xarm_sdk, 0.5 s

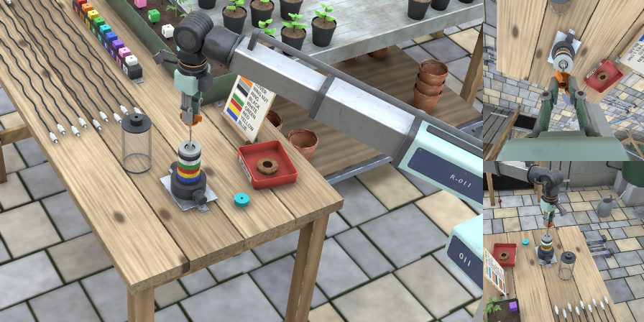R 518 -649 245, -1 0 -100, -89 -45 0, 18. Base. Camera 1253 625 1421, -43 -61 -67, -85 52 7
arm.set_servo_cartesian([518.4, -649.3, 245.2, 179.7, 0.1, -63.4])
arm.set_gripper_position(156)
base.move(0.0, 0.0, 0.0)

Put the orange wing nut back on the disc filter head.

arm.set_servo_cartesian([517.7, -648.4, 209.2, 179.8, 0.1, -63.4])
arm.set_gripper_position(1)
